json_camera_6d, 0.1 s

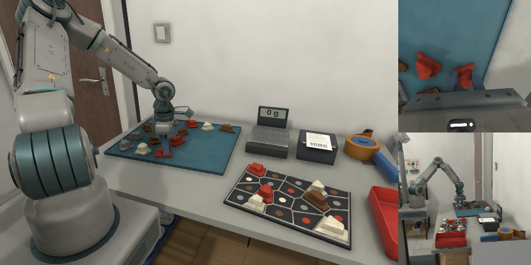R -117 62 859, 1 91 42, -3 42 -90, 31. Base. Camera 455, -1 -90 -43
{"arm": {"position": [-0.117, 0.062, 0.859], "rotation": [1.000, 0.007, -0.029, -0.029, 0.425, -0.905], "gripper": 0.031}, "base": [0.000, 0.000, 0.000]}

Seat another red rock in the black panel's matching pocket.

{"arm": {"position": [-0.115, 0.052, 0.853], "rotation": [1.000, 0.004, -0.021, -0.020, 0.425, -0.905], "gripper": 0.021}, "base": [0.000, 0.000, 0.000]}
